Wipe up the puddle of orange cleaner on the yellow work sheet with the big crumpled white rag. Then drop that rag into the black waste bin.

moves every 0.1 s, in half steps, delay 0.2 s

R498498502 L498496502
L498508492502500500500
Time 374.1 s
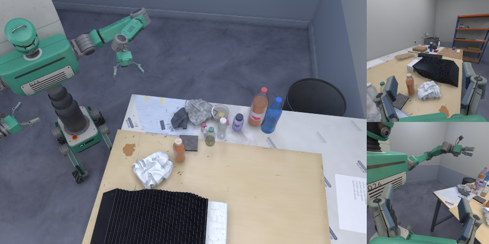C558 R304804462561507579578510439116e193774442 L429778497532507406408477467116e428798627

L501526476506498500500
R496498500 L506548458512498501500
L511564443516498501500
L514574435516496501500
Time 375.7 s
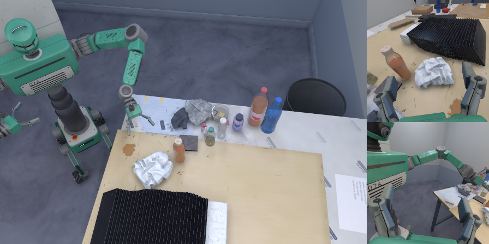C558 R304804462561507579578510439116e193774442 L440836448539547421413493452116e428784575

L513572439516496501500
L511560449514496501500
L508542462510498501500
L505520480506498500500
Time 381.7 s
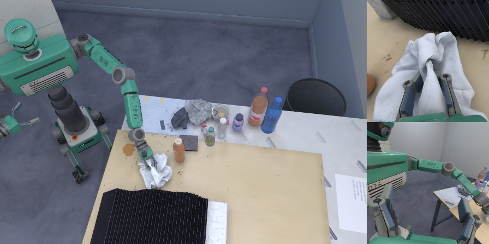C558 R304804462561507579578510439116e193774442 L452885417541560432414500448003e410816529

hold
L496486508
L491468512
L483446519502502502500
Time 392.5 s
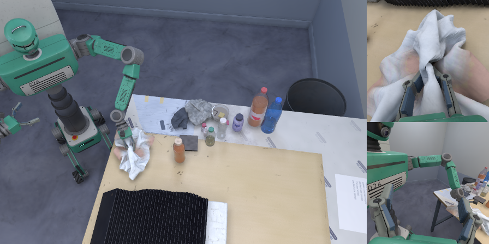C558 R304804462561507579578510439116e193774442 L418887450533565432410500457003e424799550

L506480508500498500500
L513454519500496500500
L519424527498494500500
L522408535498492500500
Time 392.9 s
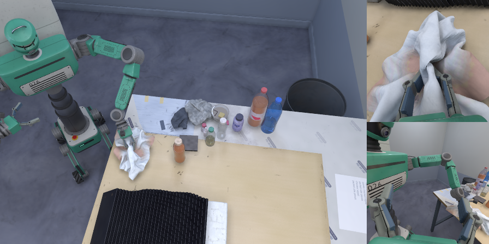C558 R304804462561507579578510439116e193774442 L419884451534565432410500456003e424798551

L526400539500490500500
L528400542500490500500
L531404548500490500500
L535408554500490500500e492444564
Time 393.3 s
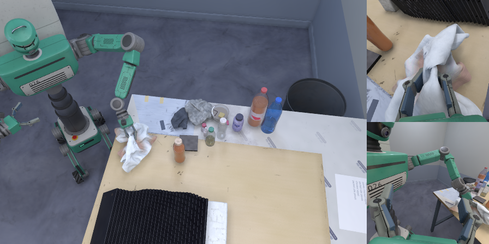C558 R304804462561507579578510439116e193774442 L424865458538565434413500451003e425786561

L539414558500488498500e490450566
L543420562500484498500e492460568
L546426569500482500500
L550432573500482500500
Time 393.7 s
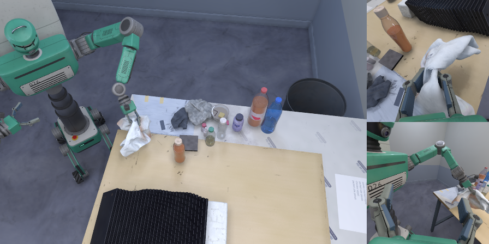C558 R304804462561507579578510439116e193774442 L431846470543564437417500444003e424774576

L554440579500480500500
L556446581500480500500
L555454583502480500500
L557460587502480498500
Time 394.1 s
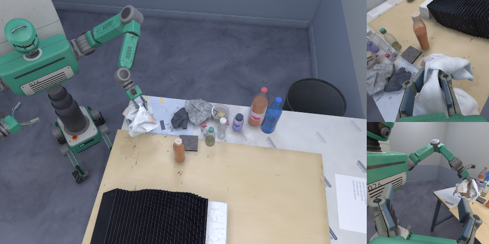C558 R304804462561507579578510439116e193774442 L442833486551564443426499433003e423769594

L559466589500478498500
L561474590498478498500e514560575
L561482590500476496500e526596572
L561490592500476496500e525612563
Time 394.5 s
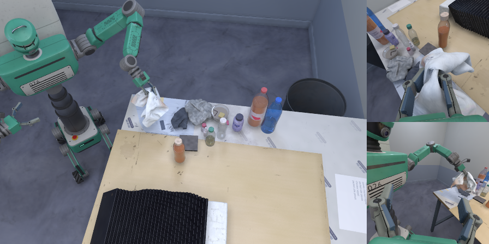C558 R304804462561507579578510439116e193774442 L455825504559564451436500423003e423773612

L559494589500476498500e517612555
L555496585498478498500e508600542
L544496569500482496500e502576530
L529496548500486496500e499544518
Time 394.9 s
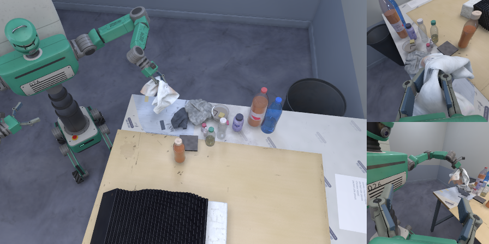C558 R304804462561507579578510439116e193774442 L467824523567563460449499414003e428796627

L515496525e500518506
hold
hold
hold
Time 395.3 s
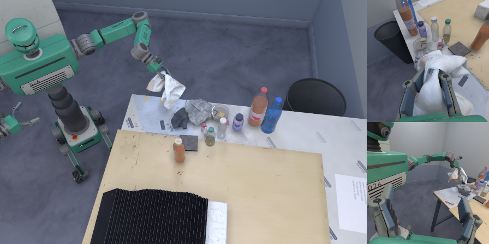C558 R304804462561507579578510439116e193774442 L473824531571562465456500410003e427809633

hold
hold
L496496500
hold
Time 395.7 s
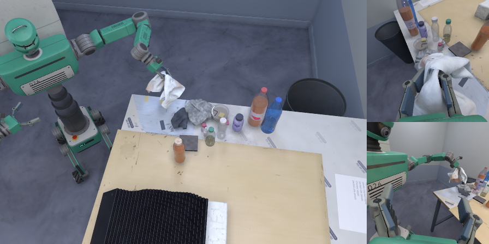C558 R304804462561507579578510439116e193774442 L473824531571562466456500410003e427809632

hold
L496494500
hold
hold
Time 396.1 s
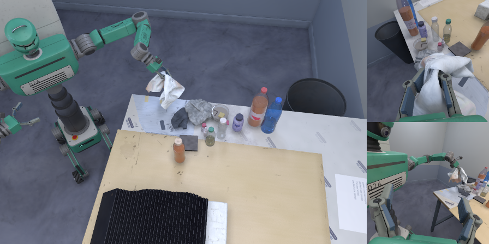C558 R304804462561507579578510439116e193774442 L473824531571562466456500410003e427808632

hold
hold
hold
hold
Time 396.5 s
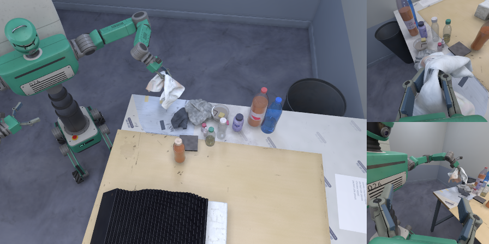C558 R304804462561507579578510439116e193774442 L473824531571562466456500410003e428808632

hold
hold
hold
hold
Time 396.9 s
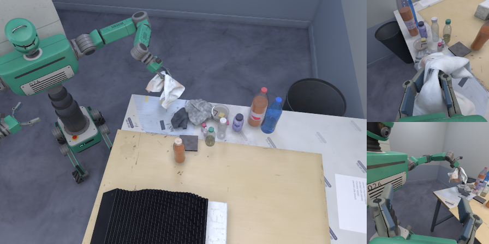C558 R304804462561507579578510439116e193774442 L473824531571562466456500410003e428808632

B500502500
B500506499
L498498502 B500512498
B500518497
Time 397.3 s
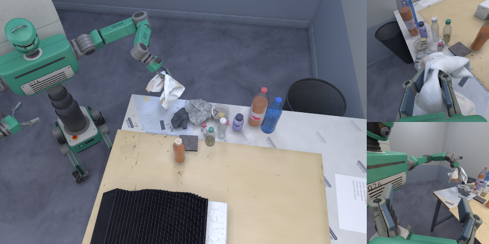C558 R304804462561507579578510439116e193774442 L473823531571561466456500410003e428808632

B500523497
B500527496
B500532495
B500536494
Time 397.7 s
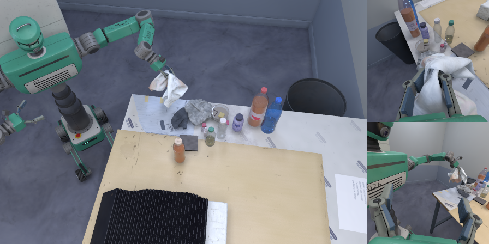C558 R310804466562507578578510438116e198774446 L480823534571561465456500410003e434808635

B500540494
B500544493
B500549492
B501553492
